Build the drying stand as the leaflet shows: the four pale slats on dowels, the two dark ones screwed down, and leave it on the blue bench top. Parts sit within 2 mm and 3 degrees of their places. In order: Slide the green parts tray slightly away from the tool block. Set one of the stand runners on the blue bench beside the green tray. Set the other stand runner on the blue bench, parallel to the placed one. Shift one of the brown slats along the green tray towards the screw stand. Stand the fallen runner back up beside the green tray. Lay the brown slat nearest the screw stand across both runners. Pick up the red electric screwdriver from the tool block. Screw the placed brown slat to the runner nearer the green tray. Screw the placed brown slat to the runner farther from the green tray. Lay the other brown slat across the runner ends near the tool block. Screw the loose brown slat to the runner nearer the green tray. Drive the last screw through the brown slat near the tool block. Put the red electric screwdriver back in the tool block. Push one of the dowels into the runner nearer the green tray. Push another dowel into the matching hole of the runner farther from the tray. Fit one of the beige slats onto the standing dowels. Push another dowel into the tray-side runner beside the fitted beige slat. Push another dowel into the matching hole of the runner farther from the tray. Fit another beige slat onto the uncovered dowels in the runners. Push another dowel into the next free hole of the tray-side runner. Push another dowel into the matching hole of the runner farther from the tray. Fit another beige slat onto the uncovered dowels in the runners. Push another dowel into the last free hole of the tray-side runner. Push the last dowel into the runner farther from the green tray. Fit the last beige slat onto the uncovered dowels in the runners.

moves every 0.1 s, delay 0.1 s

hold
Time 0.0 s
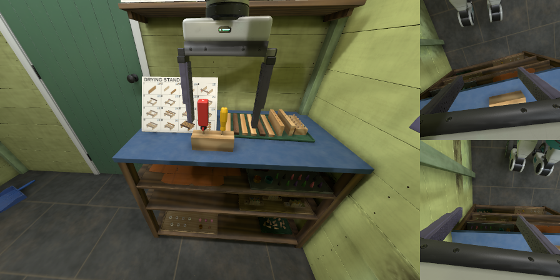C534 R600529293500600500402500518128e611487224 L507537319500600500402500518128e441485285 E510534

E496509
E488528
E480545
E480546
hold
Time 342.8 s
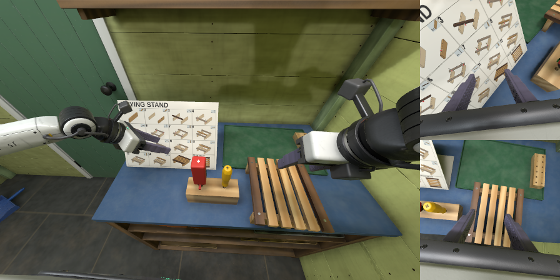C545 R558579302505590543599500489070e627531256 L454604345546577544569500428070e369541263 E505545

hold
hold
hold
hold
hold
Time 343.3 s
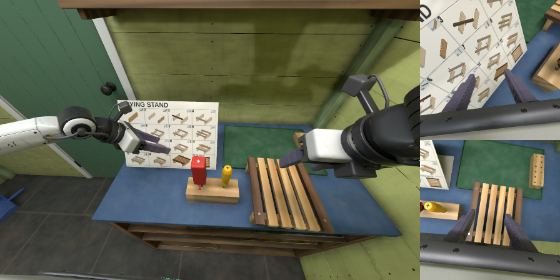C545 R558578302505590543599500489070e627530256 L454604345546577544569500428070e369541263 E505545

hold
hold
hold
hold
hold
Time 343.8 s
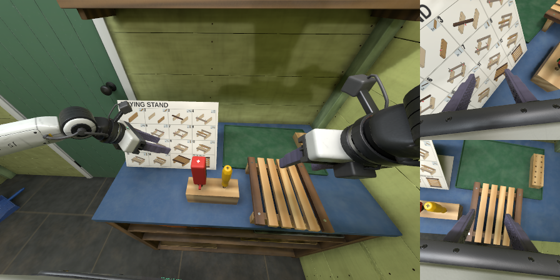C545 R558578302505590543599500489070e627530256 L454604345546577544569500428070e369541263 E505545

done
